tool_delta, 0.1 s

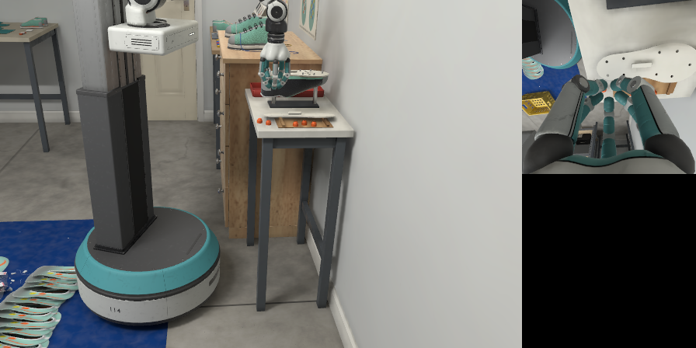R 61 431 1653, 0 100 0, 61 0 -79, 19, tips 0 -17 146, 16 -5 147, 11 14 147, -10 14 146, -17 -5 146. Camera 1379, 1 43 90, 100 -3 0

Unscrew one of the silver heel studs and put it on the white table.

R522481477500500545501t500500500i500500500m500500500r500500500l500500500
